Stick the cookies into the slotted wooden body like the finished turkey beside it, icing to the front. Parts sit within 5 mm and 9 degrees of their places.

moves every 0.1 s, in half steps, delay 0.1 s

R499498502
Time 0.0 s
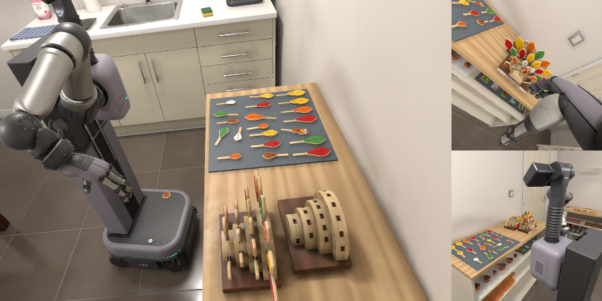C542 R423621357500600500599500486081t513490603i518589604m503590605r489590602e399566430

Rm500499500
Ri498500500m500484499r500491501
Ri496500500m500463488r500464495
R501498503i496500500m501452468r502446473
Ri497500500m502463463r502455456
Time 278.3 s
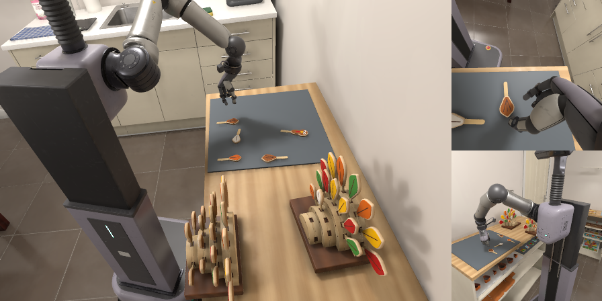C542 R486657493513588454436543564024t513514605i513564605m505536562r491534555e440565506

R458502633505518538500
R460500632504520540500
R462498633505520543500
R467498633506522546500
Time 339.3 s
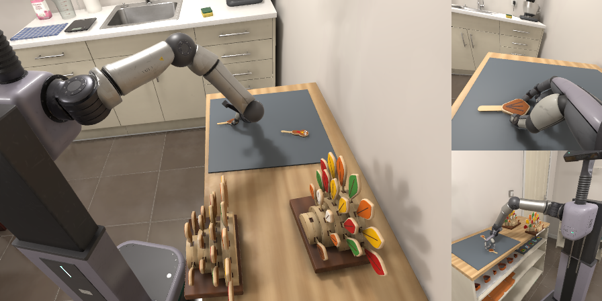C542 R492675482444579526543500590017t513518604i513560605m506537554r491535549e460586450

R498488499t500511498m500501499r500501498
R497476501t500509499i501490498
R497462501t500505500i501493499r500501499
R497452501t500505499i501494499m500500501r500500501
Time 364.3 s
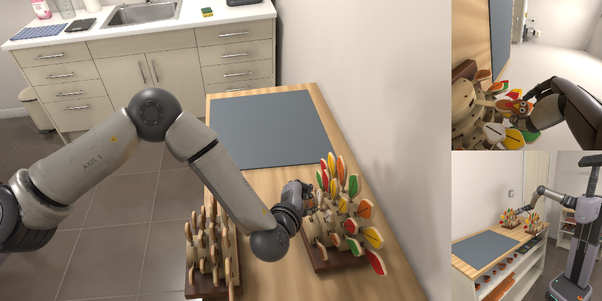C542 R535642357574559532487466593019t514518604i512561605m506537556r491535549e463572351

hold
Rt499506499
hold
hold
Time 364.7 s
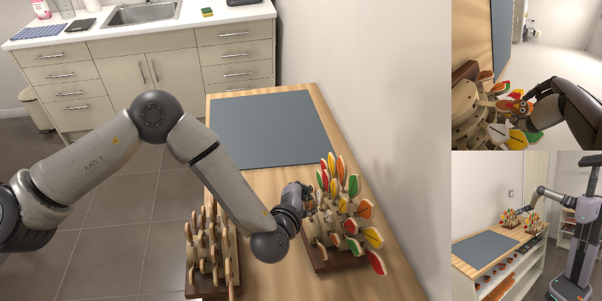C542 R535643357574559532488466593019t513518604i512561605m506537556r491535549e464572351

R498500499
R498508499
R497514501499500497500
R497520501
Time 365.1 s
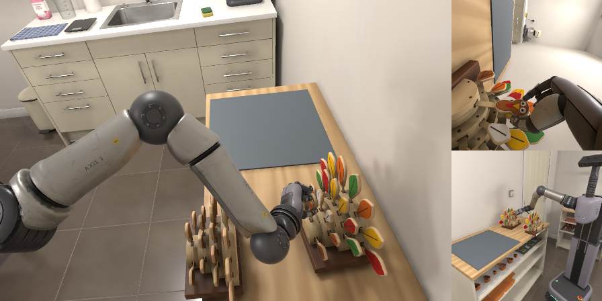C542 R535644357574559531487466593019t513518604i512561605m506537556r491535549e464573351

R497522501
R497518501
R497512501t501504500i501496500
Rt500501500i500499500
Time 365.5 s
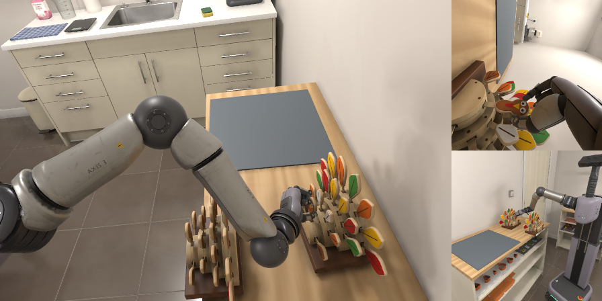C542 R535648357575558531487466593019t513518604i512561605m506537556r491535549e465575350

Rt500499500i500501500
Rt500498500i500502500
Rt500497500i500503500
hold
Rt500498500m500500501r500500501
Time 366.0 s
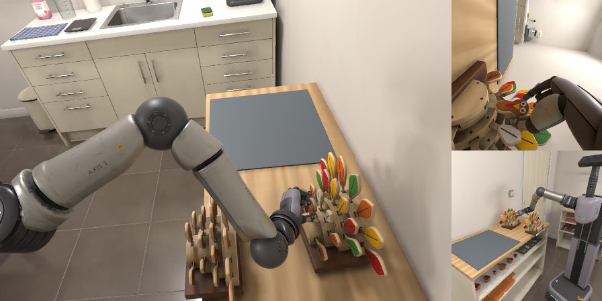C542 R535648357575559531487466593024t512515604i512565605m506537556r491535549e465575350

R498498499t500498500m500499504r500499503
Rt500497500i500502500m500500504r500499504
Rm500500504r500499504
Ri500502500m500500503r500500503
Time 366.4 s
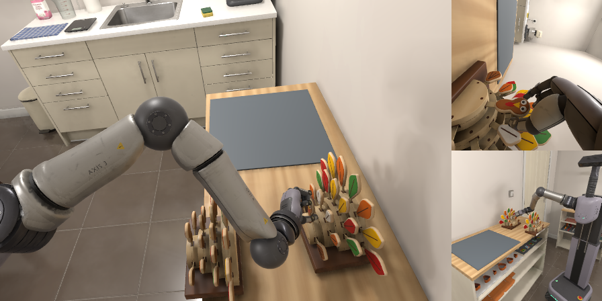C542 R535648357575559531487466593027t512512604i512567605m506537560r491534554e465575350

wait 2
R496494500r500500501
R494490499
R487484500
R479478496
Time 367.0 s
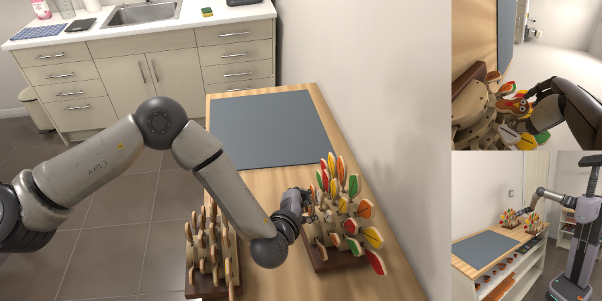C542 R534647357575559531487467593028t512511604i512567605m506537562r491534555e465574350

R479470485
R479460470
R482444446
R482430428
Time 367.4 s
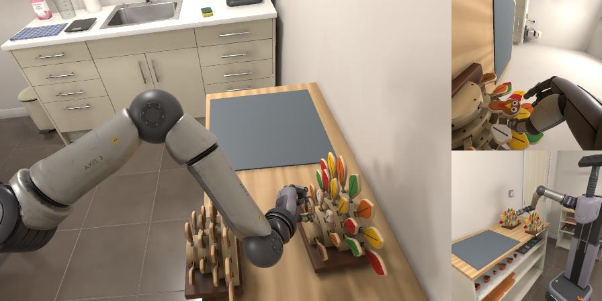C542 R531643354575559531487467593028t512511604i512567605m506537562r491534555e463571351

R481418417
R481414412
R481420417
R483428427
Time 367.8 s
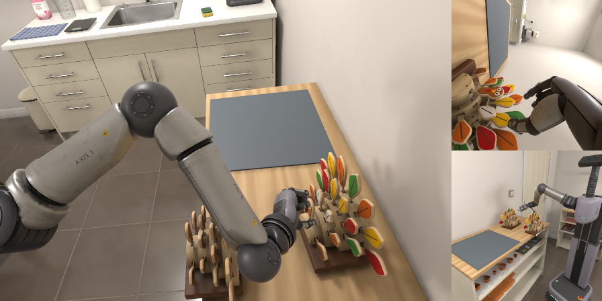C542 R529630341575559531487467593028t512511604i512567605m506537562r491534555e462566349

R487444442e499476475
R489456459e498470468
R493474474e498474472
hold
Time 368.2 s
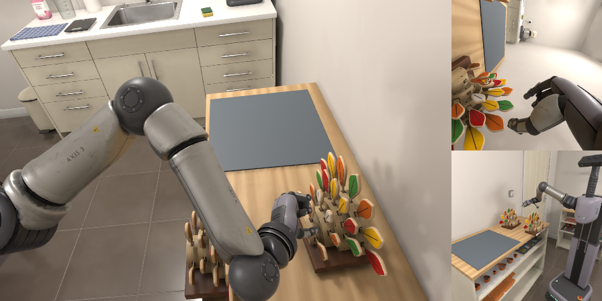C542 R527621332575559531487466593028t512511604i512567605m506537562r491534555e462562345

hold
hold
hold
hold
hold
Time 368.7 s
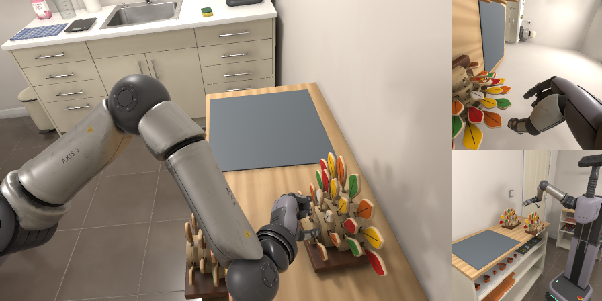C542 R527620331575558531487466593028t512511604i512567605m506537562r491534555e462561344

B503504494
B507512485
B513521473
B518529462
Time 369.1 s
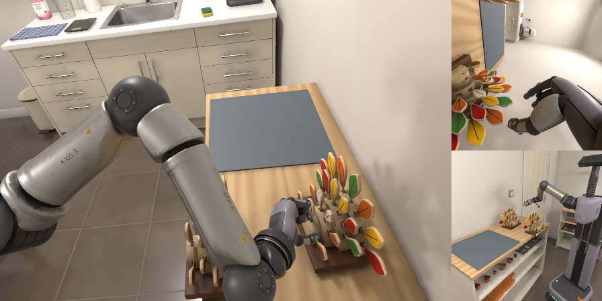C542 R524621327576559528491466594028t512511604i512567605m506537562r491534555e459561343

R493494505 B523537452
B527543443
B531548436
B534552429
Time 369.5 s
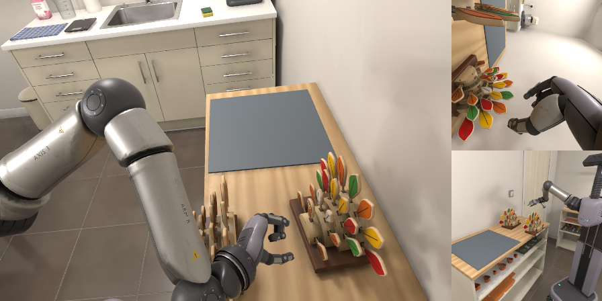C542 R510620316580558516506466594028t512511604i512567605m506537562r491534555e449561343

B536556425
B538558422
B539559421
B539559421
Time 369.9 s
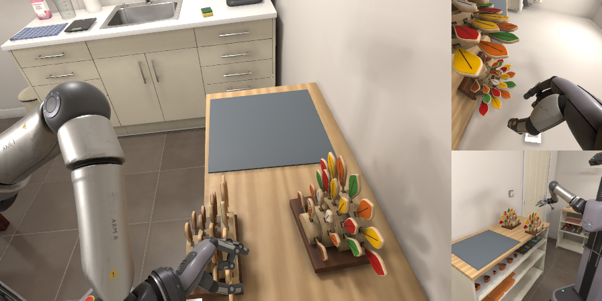C542 R488620305581558498527466590028t512511604i512567605m506537562r491534555e435561344

B538557423
B536554427
B533550432
B529545439
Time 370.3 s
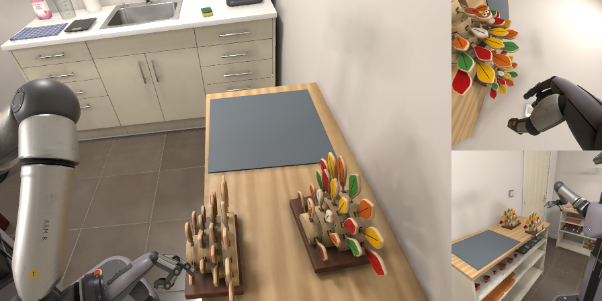C542 R466620299579558480546466582028t512511604i512567605m506537562r491534555e422561349

B525539448
B520532457
B515524468
B509516479
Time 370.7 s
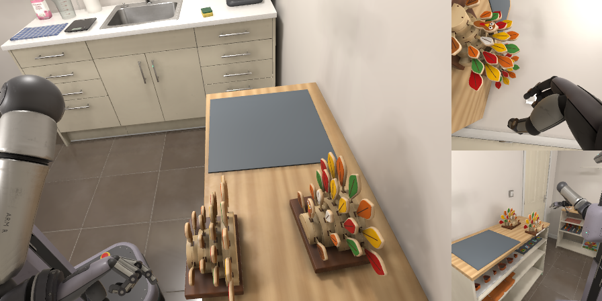C542 R452620298575558470556467576028t512511604i512567605m506537562r491534555e415561352

B504508490
hold
hold
hold
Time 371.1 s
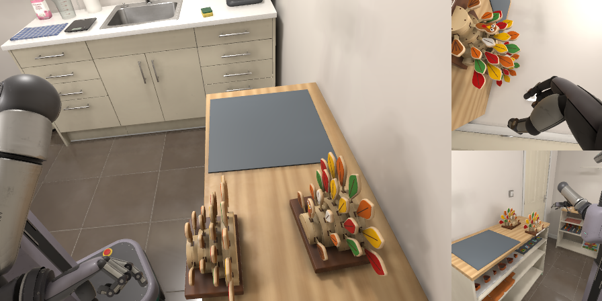C542 R450620297575559469558466574028t512511604i512567605m506537562r491534555e414561353

hold
hold
R498498504
hold
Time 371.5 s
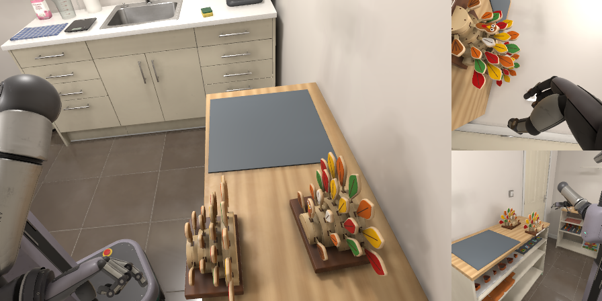C542 R450620298575558469558467575028t512511604i512567605m506537562r491534555e414561353

hold
R499508515505500503500t500507500i500493500
R497518528512500504500t500512500i500488500
R495534549518500505500t500512500i500488500
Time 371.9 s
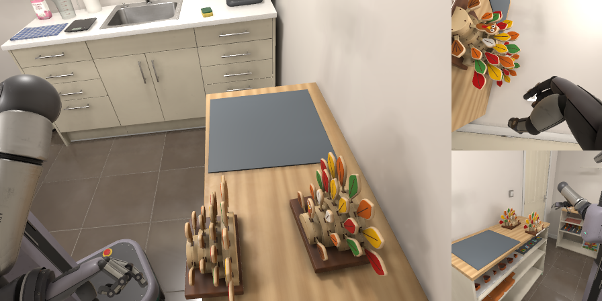C542 R450622299574560470558465574020t512516605i512562605m506537562r491534555e414561354

R496548565523500507500t500511500i501487500
R495560580525500508500t500510500i500494500
R494568591525500508500t500503500i501494500
R494572597525500508500t500504500i500496500
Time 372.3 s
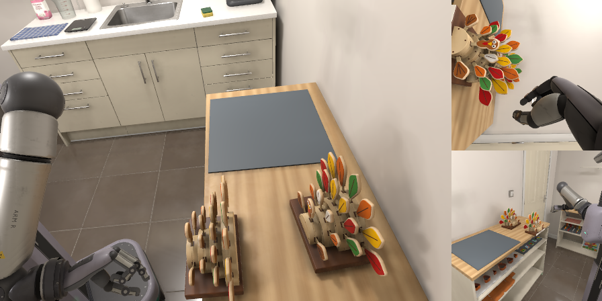C542 R449631311572566478560458569003t512528605i513551606m506537562r491534555e415561356

R494574600525500508500t501502499i501495499
R494574600525498508500t501508497i501491497m500500499r500500498
R493576599525498508500t500502499i500498499m499500501r501500500
R493576599525498508500t500504499i501496499m499500500r500500499
